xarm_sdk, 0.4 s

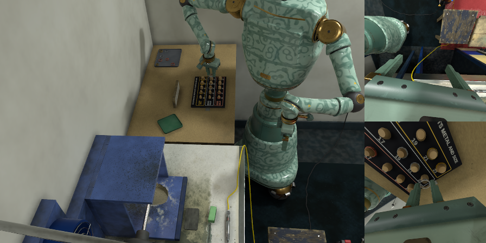R 142 -351 56, -14 -3 -99, 16 -99 1, 26. L 414 263 139, 0 0 -100, 93 37 0, 110. Base. Camera 1426 641 1358, -49 -49 -72, -63 77 -10
right.set_servo_cartesian([142.1, -351.1, 55.6, 179.6, 8.2, 9.2])
right.set_gripper_position(199)
left.set_servo_cartesian([414.4, 262.6, 138.9, -179.8, -0.3, 111.5])
left.set_gripper_position(850)
base.move(0.0, 0.0, 0.0)

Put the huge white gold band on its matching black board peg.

right.set_servo_cartesian([141.4, -351.4, 40.1, 179.6, 8.2, 9.2])
right.set_gripper_position(0)
left.set_servo_cartesian([414.4, 262.5, 138.9, -179.8, -0.3, 111.5])
base.move(-0.1, -0.2, 0.0)
